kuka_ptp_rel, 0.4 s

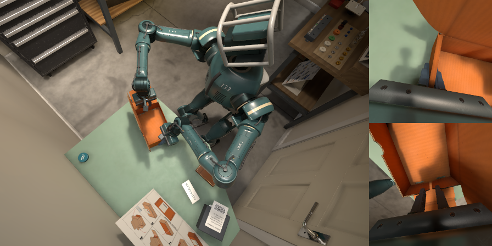R joints 95 33 -93 100 94 -88 -21, 456 -108 74, 1 1 -100, 100 -3 1, 24. L joints 101 33 -114 122 53 -71 98, 468 104 30, 56 0 -83, -2 -100 -1, 9. Torso joints 286. Base. Camera 517 336 981, -22 -27 -94, -90 43 8

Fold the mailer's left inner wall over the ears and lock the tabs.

R: PTP_REL {A1 -0.06, A2 -0.08, A3 -0.02, A4 -0.19, A5 0.00, A6 0.01, A7 -0.11}
R: GRIP(25.6)
L: PTP_REL {A1 -1.52, A2 0.23, A3 -0.84, A4 -0.06, A5 -2.62, A6 0.33, A7 0.73}
L: GRIP(8.3)
